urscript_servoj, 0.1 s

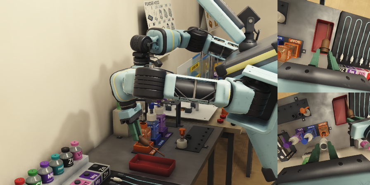R joints 137 1 -98 67 -68 91 -115, 532 40 1051, -1 0 -100, 1 100 0, 26. L joints 132 35 -115 93 115 -83 50, 489 199 918, -27 0 -96, 1 100 0, 26. Torso joints 405. Base. Camera -61 1424 1491, 39 -88 -28, -92 -40 -2
servoj([2.3831, 0.0116, -1.7178, 1.1703, -1.1931, 1.5819, -2.0007]) # right
rq_move(195) # right
servoj([2.3060, 0.6077, -2.0143, 1.6218, 2.0076, -1.4455, 0.8808]) # left
rq_move(195) # left
set_torso([0.405])
set_base([0.000, 0.000, 0.0000])

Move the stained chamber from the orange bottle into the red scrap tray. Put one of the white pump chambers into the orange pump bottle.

servoj([2.3793, 0.0130, -1.7194, 1.1760, -1.1956, 1.5769, -1.9978]) # right
rq_move(205) # right
servoj([2.2983, 0.6061, -2.0134, 1.6134, 2.0115, -1.4466, 0.8737]) # left
rq_move(205) # left
set_base([0.000, 0.000, 0.0001])
